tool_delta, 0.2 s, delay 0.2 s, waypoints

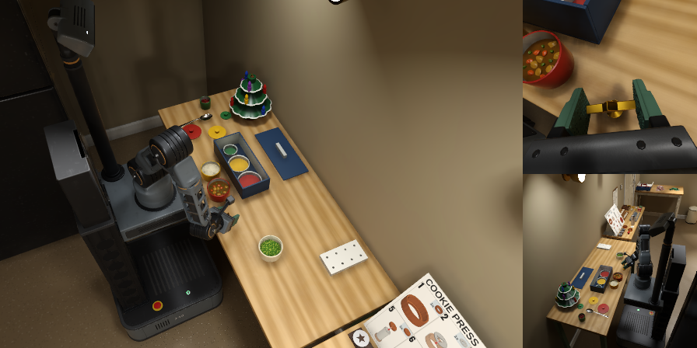R -46 1343 834, 42 61 67, 85 0 -53, 56. Base. Camera 1397, 5 79 61, 100 -6 0

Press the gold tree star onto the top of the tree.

R581519503495488483490
